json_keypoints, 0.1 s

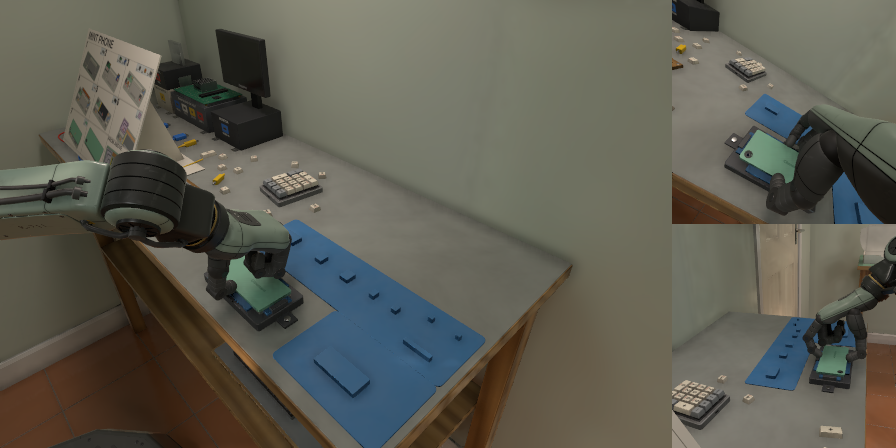R 368 -263 23, 4 13 -99, 98 -21 1, 33, tips 20 20 135, 21 91 136, 8 54 76, -13 51 68. Camera 40 -660 461, 67 48 -56, 58 -82 -2
{"arm": {"points": [363.5, -279.2, 142.1, 342.5, -257.5, 23.0, 394.3, -268.7, 23.6], "thumb": [20.5, 20.4, 135.2], "index": [20.8, 91.1, 136.2], "middle": [8.4, 53.8, 76.0], "ring": [-13.4, 51.3, 67.6]}}

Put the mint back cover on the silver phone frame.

{"arm": {"points": [363.7, -279.3, 145.0, 341.6, -257.4, 26.0, 395.1, -268.9, 26.5], "thumb": [19.4, 19.9, 136.0], "index": [20.0, 93.3, 138.9], "middle": [8.4, 53.8, 75.9], "ring": [-13.3, 50.5, 68.2]}}
